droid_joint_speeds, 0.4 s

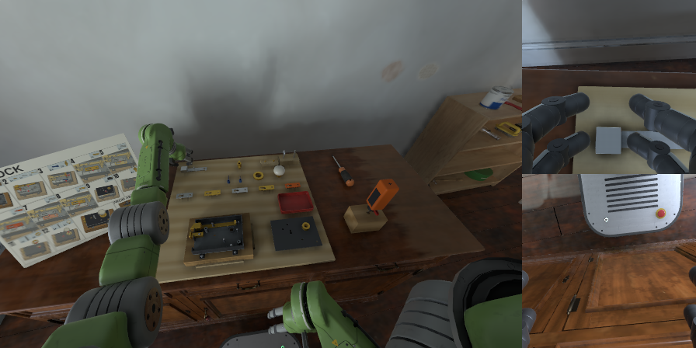R joints -37 -63 41 125 134 128 86, 181 -121 885, 0 0 -100, 9 100 0, 126, tips 18 -74 147, 18 74 147, -18 74 147, -18 -74 147. L joints 6 40 34 27 28 -84 108, 790 258 1014, 50 0 -87, 0 -100 0, 32, tips 18 24 147, 18 -24 147, -18 -24 147, -18 24 147. Torso joints 765. Base. Camera 112 -10 1612, 68 -8 -73, -12 -99 0

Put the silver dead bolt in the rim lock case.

[0.00, 0.00, 0.00, 0.00, 0.00, 0.00, 0.00, 0.00, 0.000, 0.000, 0.000, 0.000, 0.000, 0.000, 0.000, 0.000, 0.000, 0.000, 0.000, 0.000, 0.00, -0.01, -0.08, -0.01, -0.05, 0.13, -0.05, 0.75, 0.000, 0.000, 0.000, 0.000, 0.000, 0.000, 0.000, 0.000, 0.000, 0.000, 0.000, 0.000, 0.000, 0.000, 0.000, 0.000]
